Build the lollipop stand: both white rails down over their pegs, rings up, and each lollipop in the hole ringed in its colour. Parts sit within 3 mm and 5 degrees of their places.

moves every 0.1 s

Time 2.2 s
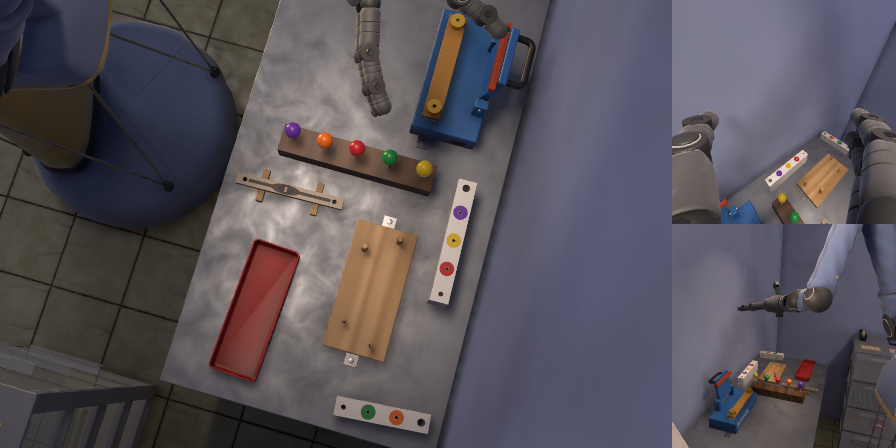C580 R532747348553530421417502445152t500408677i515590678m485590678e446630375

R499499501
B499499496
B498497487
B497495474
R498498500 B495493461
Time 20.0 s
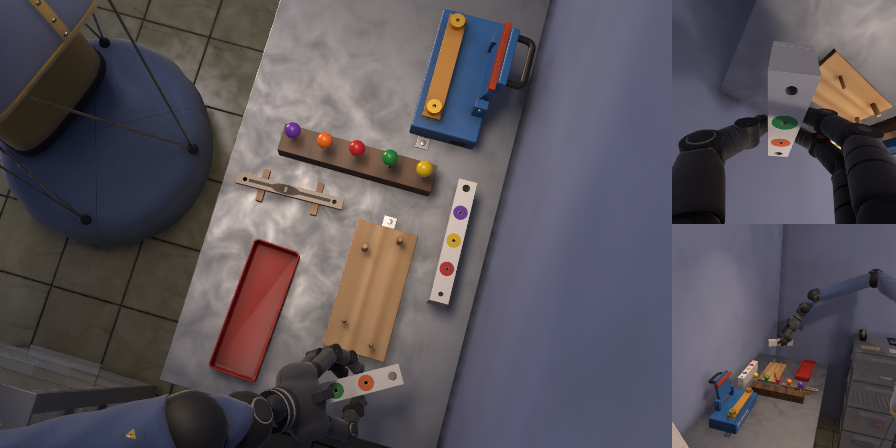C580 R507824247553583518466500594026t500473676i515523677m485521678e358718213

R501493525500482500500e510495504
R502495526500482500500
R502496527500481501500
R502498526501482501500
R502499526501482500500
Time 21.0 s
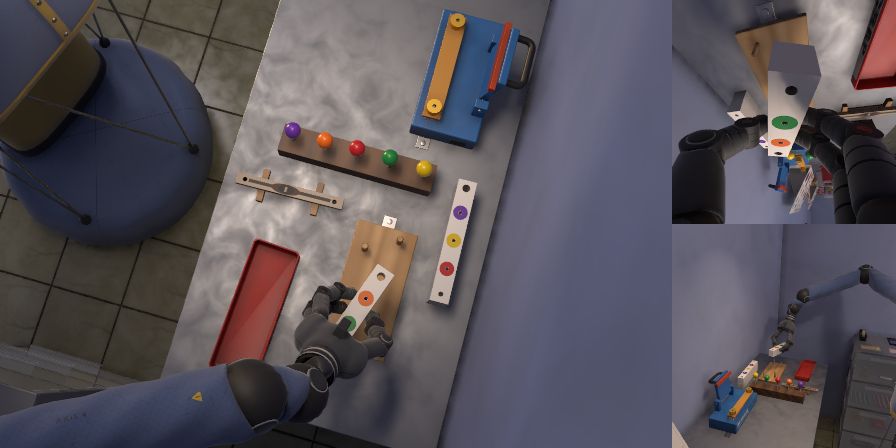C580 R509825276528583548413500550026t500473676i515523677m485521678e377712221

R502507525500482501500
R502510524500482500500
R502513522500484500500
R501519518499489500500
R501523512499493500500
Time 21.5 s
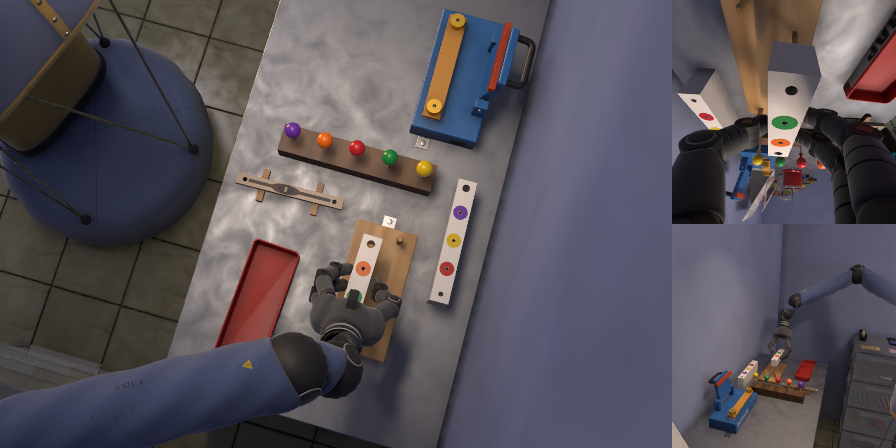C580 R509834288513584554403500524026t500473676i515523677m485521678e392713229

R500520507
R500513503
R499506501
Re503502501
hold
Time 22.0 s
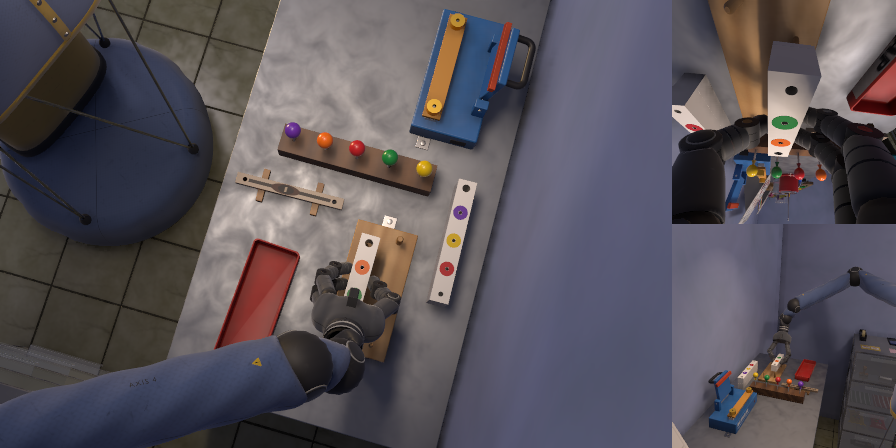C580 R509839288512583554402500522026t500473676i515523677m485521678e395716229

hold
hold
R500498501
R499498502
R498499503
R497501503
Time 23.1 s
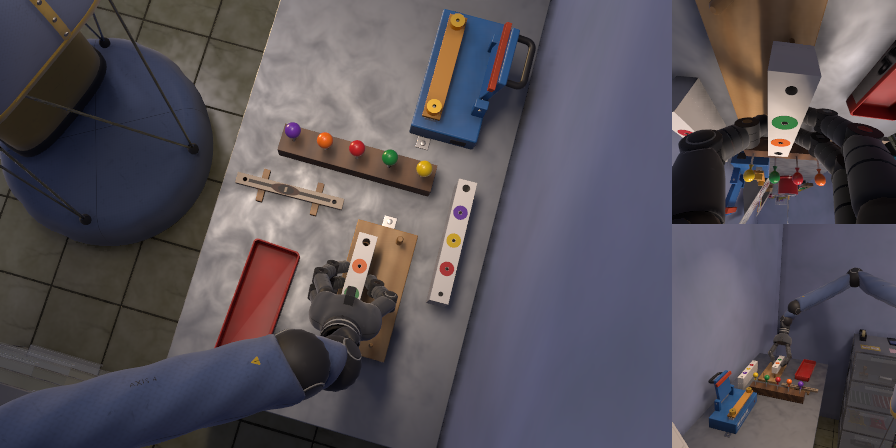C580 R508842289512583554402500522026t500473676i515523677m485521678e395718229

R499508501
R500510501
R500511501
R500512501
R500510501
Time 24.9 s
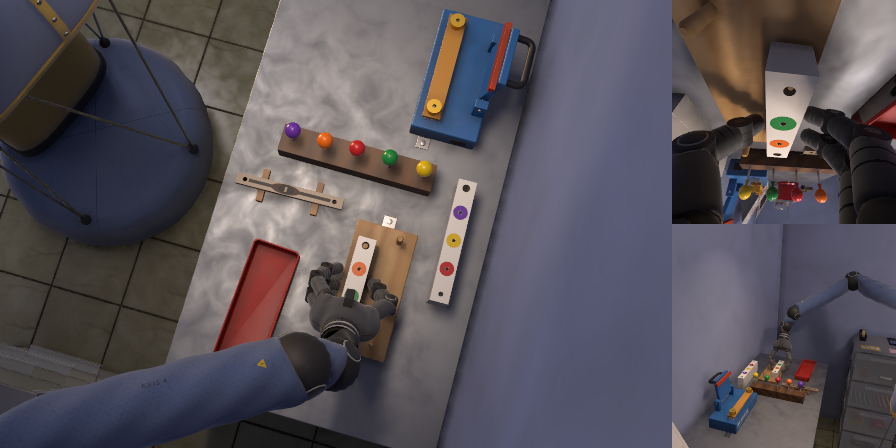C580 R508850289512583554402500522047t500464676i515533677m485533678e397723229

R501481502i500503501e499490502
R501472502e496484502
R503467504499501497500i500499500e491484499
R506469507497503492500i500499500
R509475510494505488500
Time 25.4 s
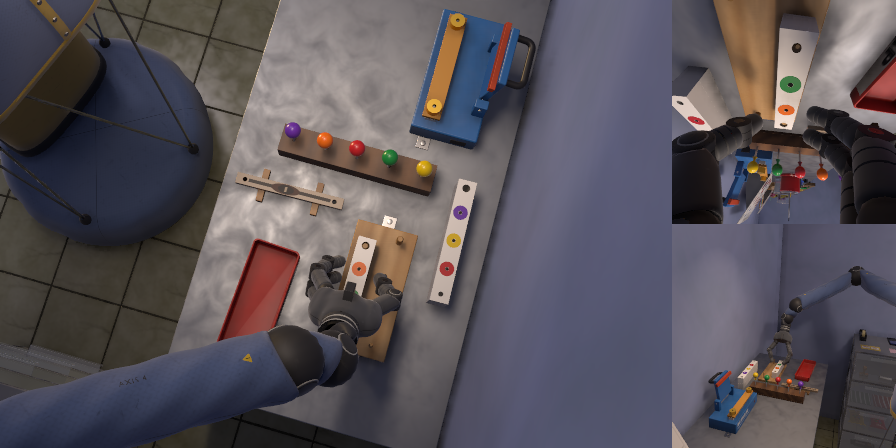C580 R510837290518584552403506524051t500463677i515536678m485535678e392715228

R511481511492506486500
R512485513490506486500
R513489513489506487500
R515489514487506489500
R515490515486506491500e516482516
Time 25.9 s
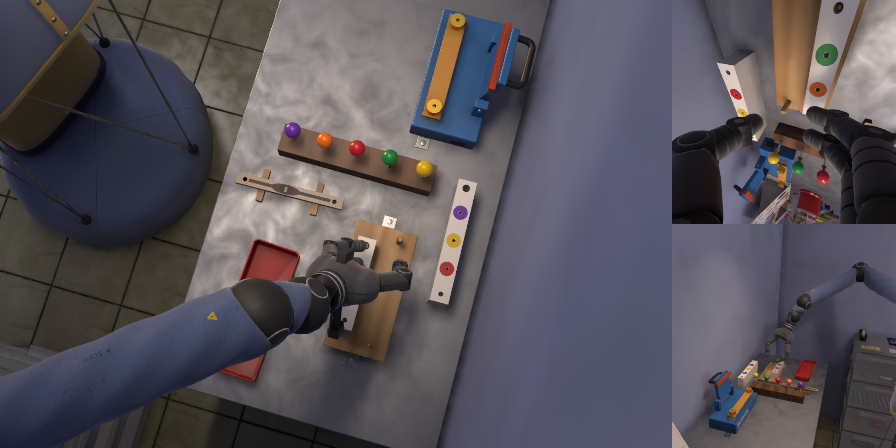C580 R518829296543584532411534530050t500463677i515536678m485535678e389708229

R515492516485506492500e523478523
R516492515483506494500e530478529
R516493515482506497500e537478536
R517493515482506499500e542477544
R517495515482506501500e546478552
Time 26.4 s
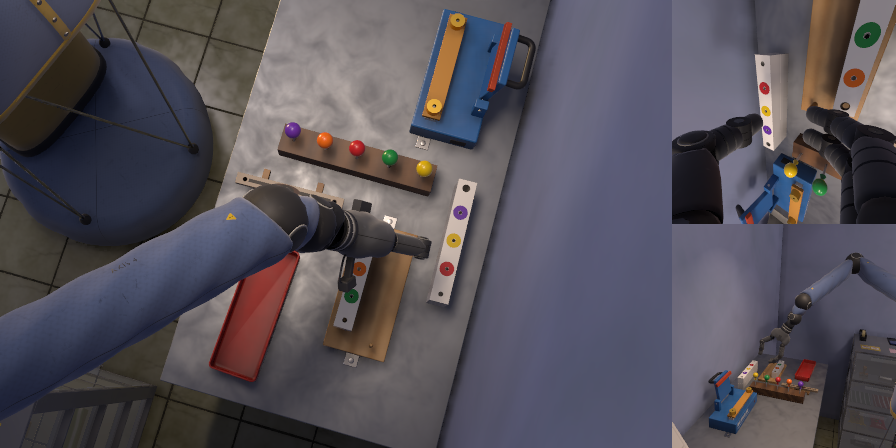C580 R527826303553585501418551526050t500463677i515536678m485535678e406695246

R518495515482506503500e548480559
R518495515483507505500e549484564
R518495515484507508500e548489568
R518497515484507510500
R519498514485506511500
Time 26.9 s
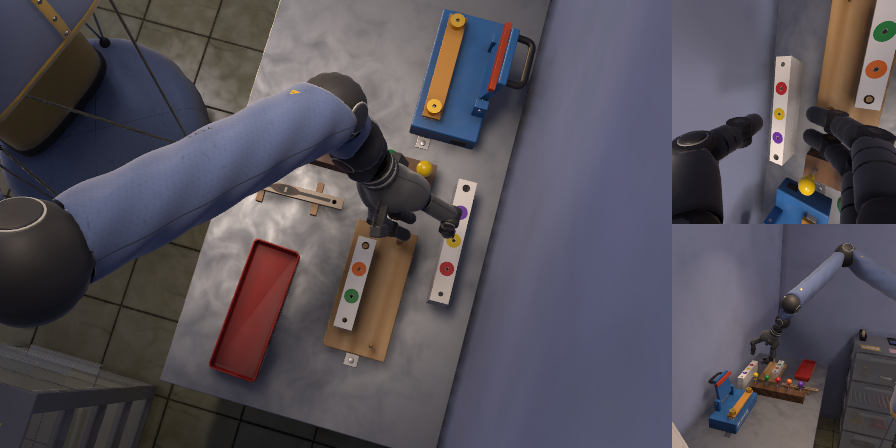C580 R537824310541586470415548520050t500463677i515536678m485535678e431687280

R520498513487506513500e541519558
R519499512489507515500e539530552
R518503511491507515500
R516507510493506514500
R513511507496505512500
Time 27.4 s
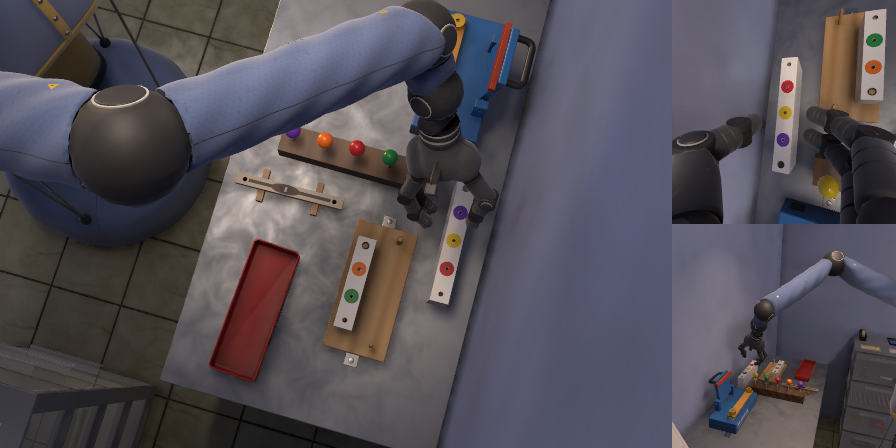C580 R546825315515586452407528522050t500463677i515536678m485535678e450699310

R510516502498503508500
R506519498499502504500
R502516495
R500510496499500500500
R499504499
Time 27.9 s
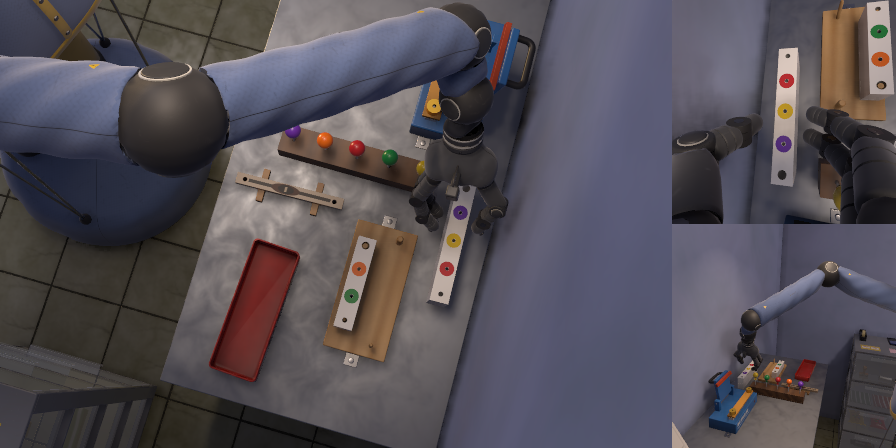C580 R550834314506586450405521525050t500463677i515536678m485535678e456710318

hold
hold
hold
hold
R499499499
hold
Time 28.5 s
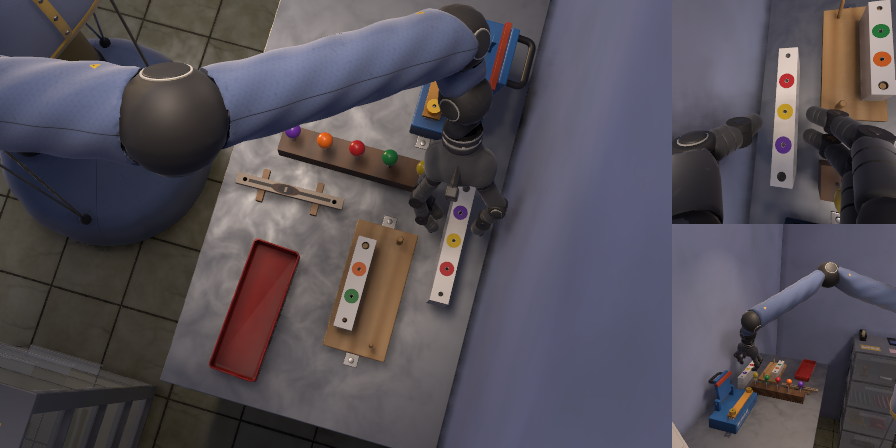C580 R550834313506586450405521525050t500463677i515536678m485535678e456710318

hold
hold
R498504498
R498511495t500505500i500496500m500496500
R499517492t500504499i500497499m500497499
R500519492t500511497i500492498m500492498
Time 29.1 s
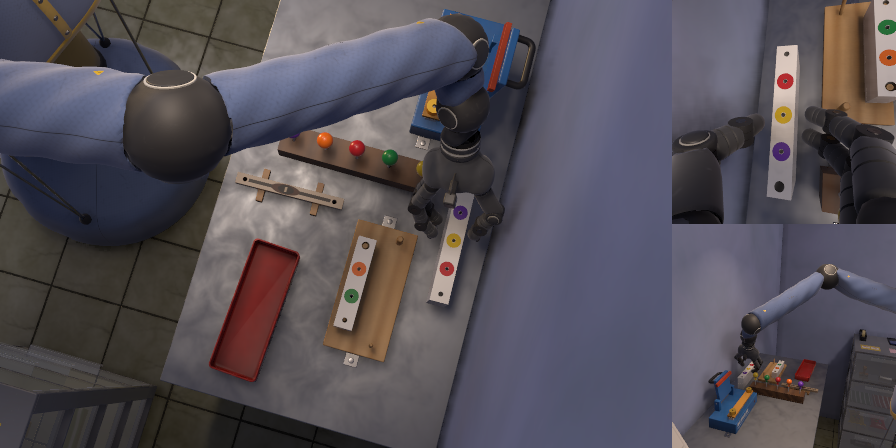C580 R549839311506586450405521525045t500466677i515534678m485533678e456713316

R500519493t500503500i500498500m500498500
R500517494t500507498i500495499m500495499
R499513496t500497501i500499501m500500501
R499509497i500497501m500497501
R499504498i500497501m500497501
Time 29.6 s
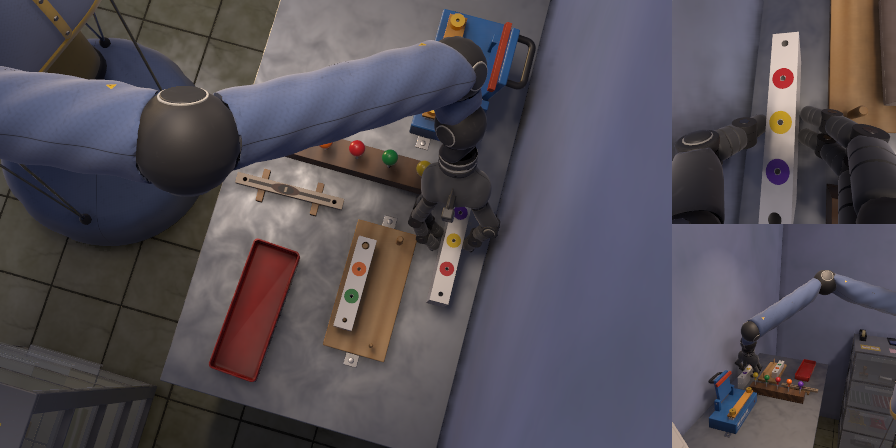C580 R550848308506586450405521525037t500470676i515529678m485529678e458719314

Ri500496501
Ri500495500m500499500
Ri500495500m500501500
Ri500494500m500501500
Rt500501500i500498499m500498499
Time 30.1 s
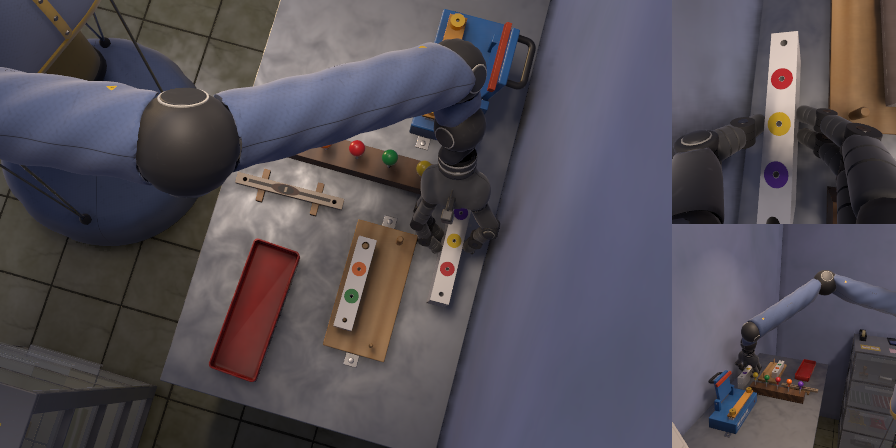C580 R550849308506586450405521525035t500468676i515523678m485528678e458720314

Rt500509498i500493497m500492498
Rt500517495i500488495m500486496
Rt500521493i500484494m500484495
hold
Rt500519493i500483494m500484495
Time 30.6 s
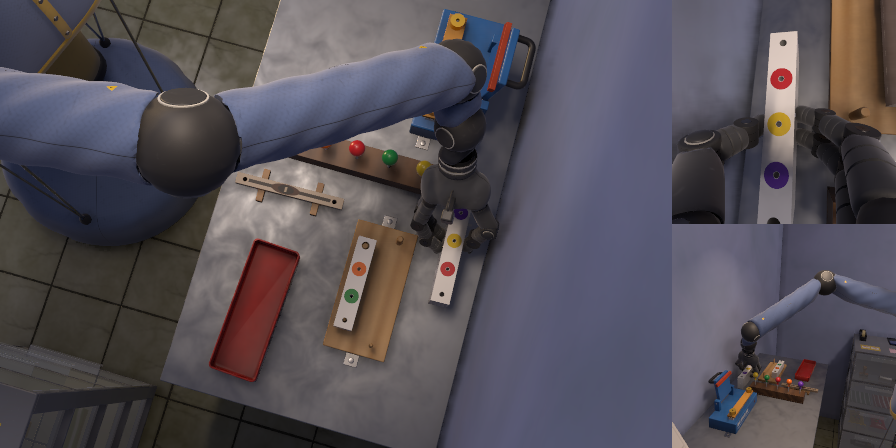C580 R550849308506586450405521525028t500473675i515521677m485524677e458720314

Rt500519493
hold
Rm500484495
hold
hold
R499498502
hold
R500498501
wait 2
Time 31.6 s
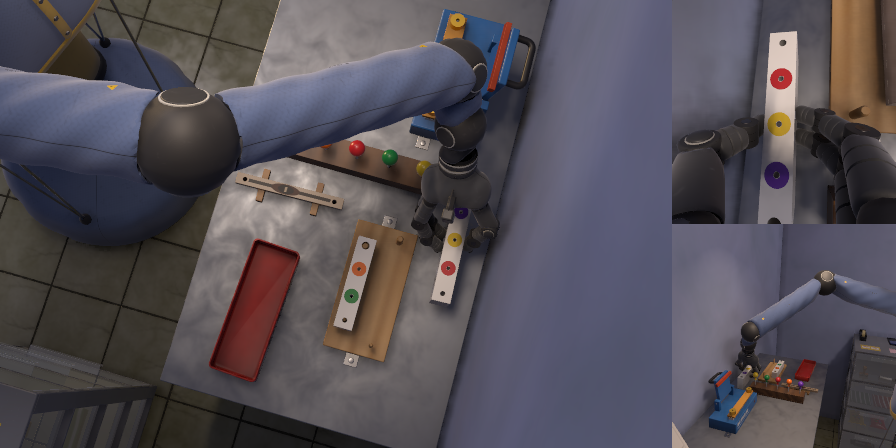C580 R550849308506586450405521525027t500472675i515521677m485524677e458720314

R499494501
R499490501
R499485500e498492502
R499481500
R499479501
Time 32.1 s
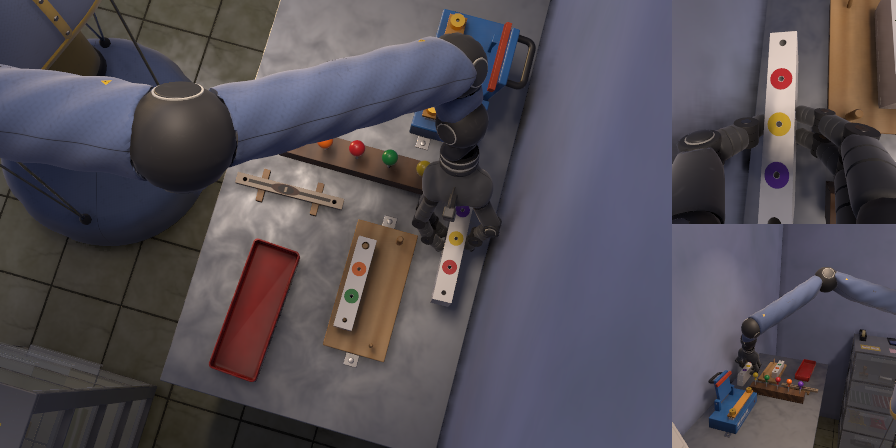C580 R550843308506586450405521525027t500473675i515521677m485524677e457715315

R499480501
R499484500
R499489500
R499493501
hold
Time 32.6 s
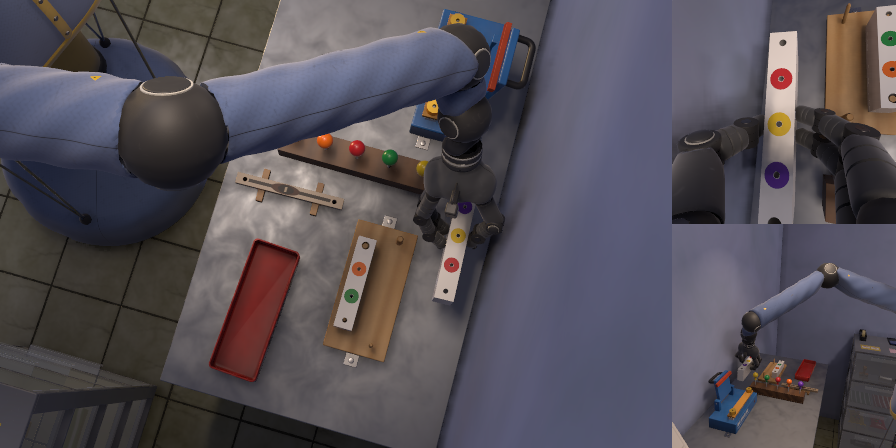C580 R550837308506586450405521525027t500473675i515521677m485524677e455711314

hold
hold
R499490501
R498482500
R492474496
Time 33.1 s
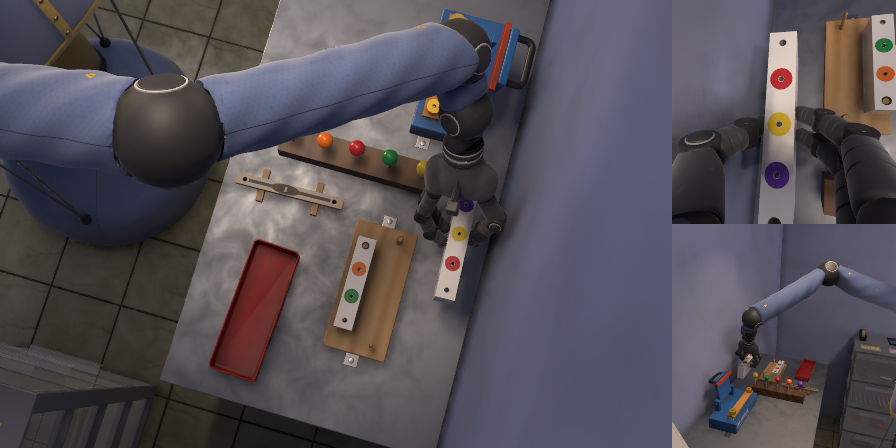C580 R549832308506586450405521525027t500473675i515521677m485524677e454708314

R485471491500500501500
R476472482500501501500
R466478476501502502500e481476472
R460485472
R459492471500501502500
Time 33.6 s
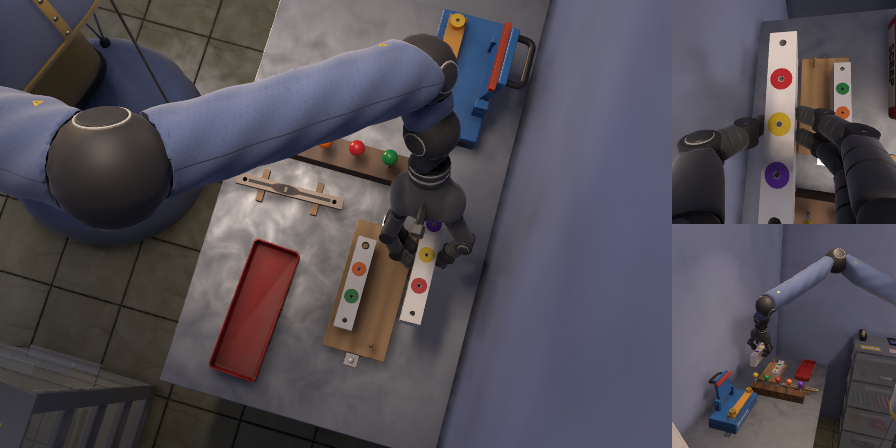C580 R533821296504587450405519526027t500473675i515521677m485524677e444694300

R463501474500502503500
R471510480
R482519488
R490524494e505515493
R495521499e507515499
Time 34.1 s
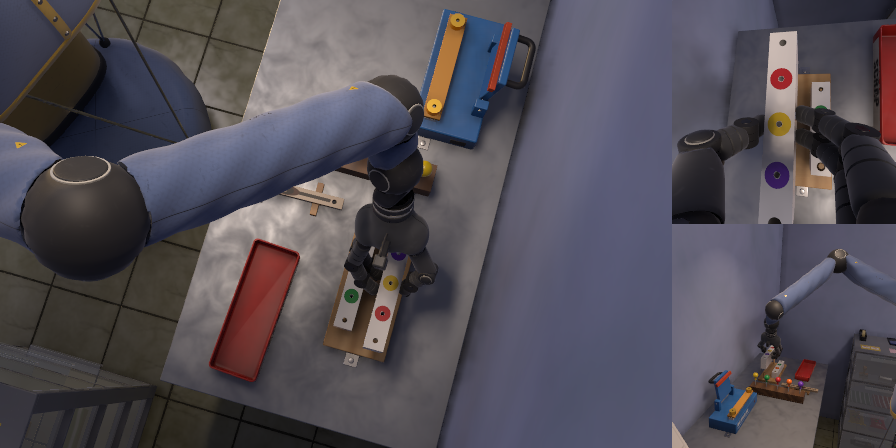C580 R521830287501587450405517527027t500473675i515521677m485524677e439695288

R498514501m500483494e506513500
R499506502e504509500
Re503505500
hold
R500498501
hold
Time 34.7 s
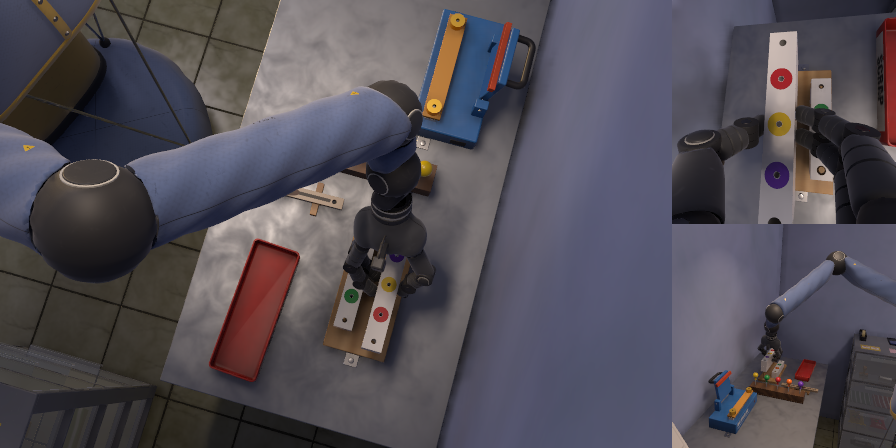C580 R521833287501587450405517528027t500473675i515521677m485524677e440697288

hold
hold
R500498502
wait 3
R499503500500500501500
R499507499500501502500
R499507500
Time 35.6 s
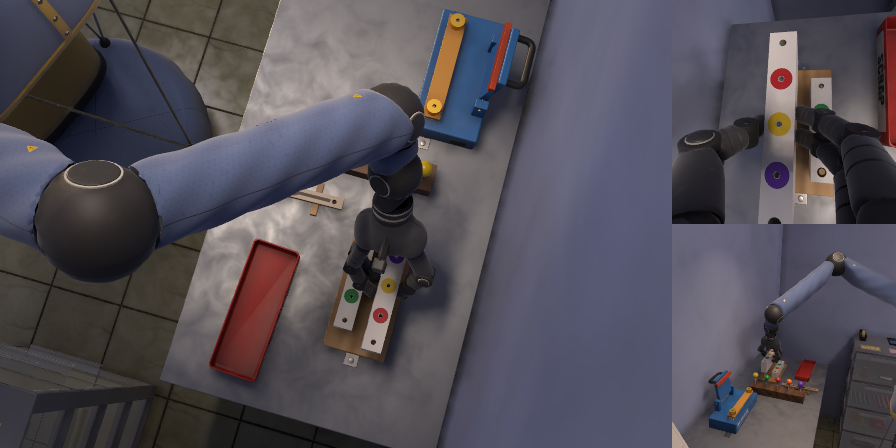C580 R521835287499587450405515528027t500473675i515521677m485524677e441699288

R500505501
R499505501
R499506502
R500509502
R500511501
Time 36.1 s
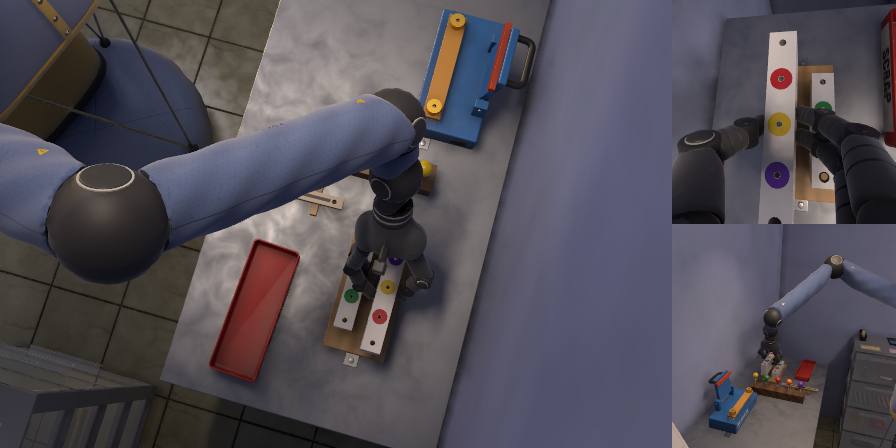C580 R521840287499587450405515528027t500473675i515521677m485524677e443702288

R500512501
R500510502
R499508502
R499510502
Rt500520493m500486496
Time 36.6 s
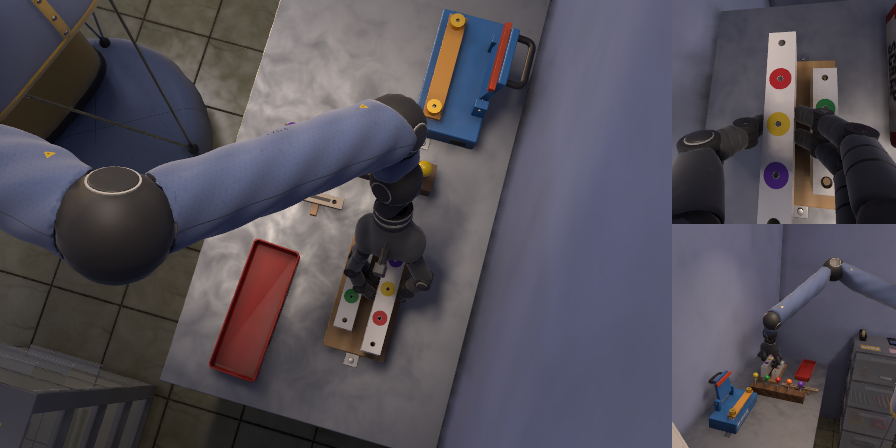C580 R521843287498587451405514528027t500472676i515520677m485522676e444705288

hold
hold
R499504502499500499500t500516495i500488496m500489497
R500499502500500500500t500513496i500491497m500492498e502500504
R500497502500500503500t500511497i500492498m500493498
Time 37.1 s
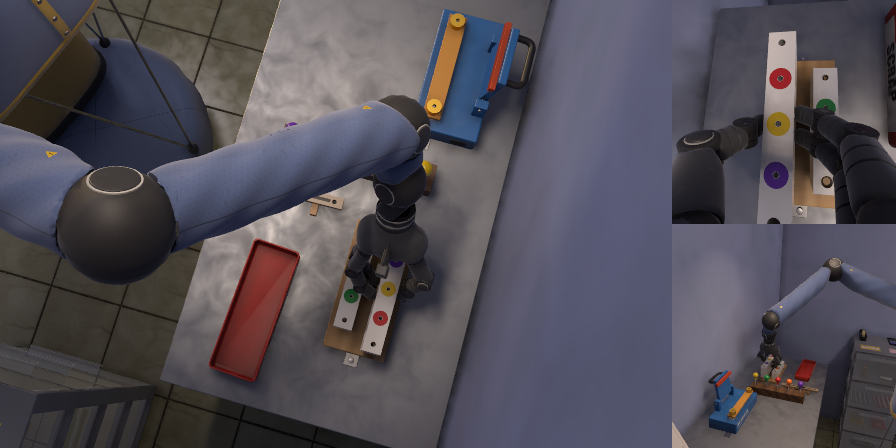C580 R521843287496588452405512528027t500472676i515520677m485523677e444705289

R500496502500500505500t500509498i500493498m500494498
R501495502501500508500t500508498i500493498
R501494501502500510500t500507498m500495498
R501495501503500510500i500494498
R501496501502500508500t500506498m500496499
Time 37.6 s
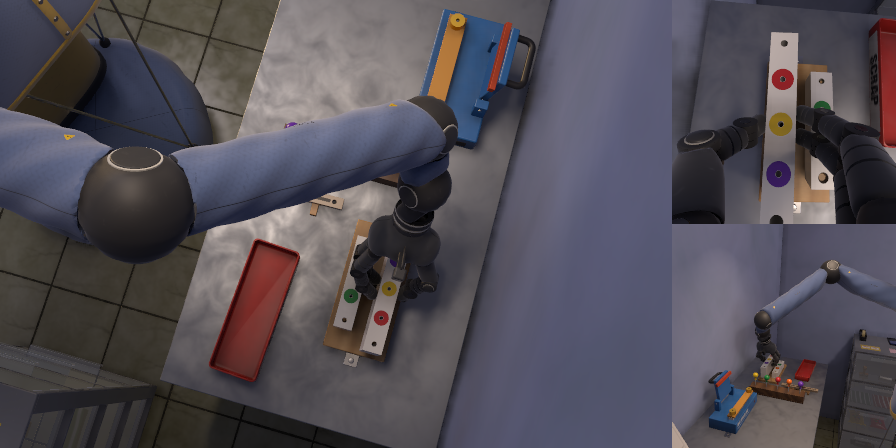C580 R521842287483588455404495528028t500471676i515521678m485522677e448708295

R500497501501500506500m500497500
R500497501i500494498m500498500
R500497501500500502500
hold
hold
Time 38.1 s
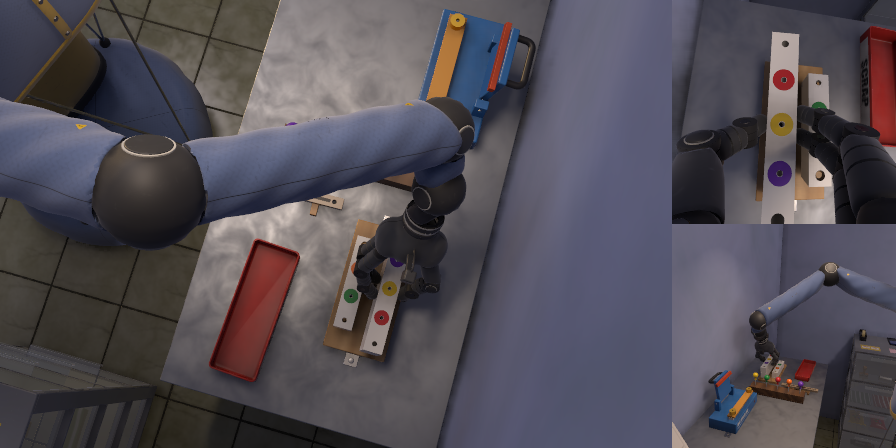C580 R522842287477587457405489528028t500471676i515521678m485522677e450711298

Rt500506499
hold
R499499501
R498499501
hold
hold
